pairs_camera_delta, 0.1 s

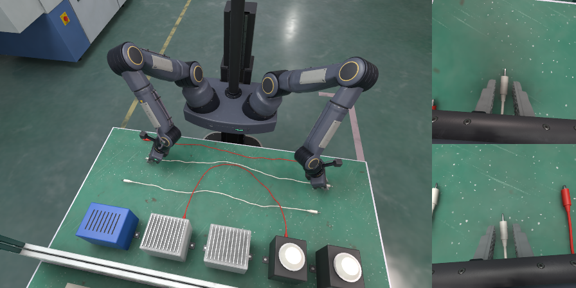R -302 64 1096, -55 42 72, 11 -82 56, 26. L 461 170 1003, 58 54 61, -18 82 -55, 26. Base. Camera 950, -2 -56 -82

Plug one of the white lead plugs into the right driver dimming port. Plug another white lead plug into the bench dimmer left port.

R: position x=+0 y=+1 z=+0 grip=-26 | L: position x=+0 y=+0 z=+0 grip=-26
